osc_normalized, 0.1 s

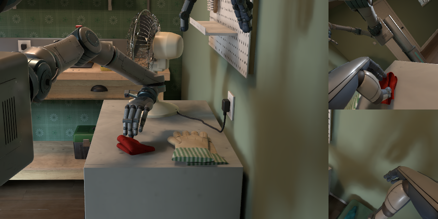R 505 145 424, 0 0 -100, 97 25 0, 93, tips 15 -10 122, 21 103 119, 4 105 123, -13 105 119, -28 101 98. L 212 573 43, -5 -47 -88, 8 88 -47, 28, tips 15 -26 122, 21 -69 123, 4 -69 123, -13 -70 119, -27 -72 108. Camera 592 -723 501, -20 94 -27, 98 21 2

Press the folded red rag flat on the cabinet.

[0.000, -0.001, 0.000, 0.000, 0.000, 0.000, -1.00, 0.000, 0.000, 0.000, 0.000, 0.000, 0.000, 0.000, 0.000, 0.000, 0.000, 0.000, 0.000, 0.000, 0.000, 0.000, 0.000, 0.000, -0.042, 0.000, 0.000, 0.000, 0.40, 0.000, 0.000, 0.000, 0.000, 0.000, 0.000, 0.000, 0.000, 0.000, 0.000, 0.000, 0.000, 0.000, 0.000, 0.000]
